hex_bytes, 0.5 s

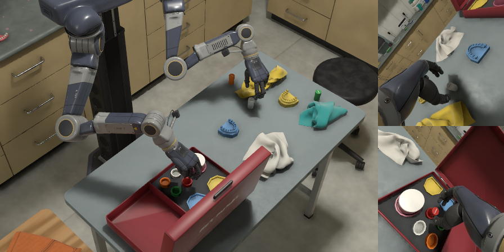R -3 1454 1099, 0 100 0, 89 0 -45, 38, tips 15 20 124, 24 74 125, 6 73 125, -10 40 66, -22 39 60. L 257 1459 1508, 0 100 0, -47 0 88, 59, tips 15 -10 125, 24 -84 126, 6 -84 125, -10 -40 66, -22 -39 60. Base. Camera 2353, 0 74 67, 100 0 0

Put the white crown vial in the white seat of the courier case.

5A857B59D80F8118C499B800800800800800800800800800800800800800800800800800800800800800610800800800800800800800800800800800800800800800800800800
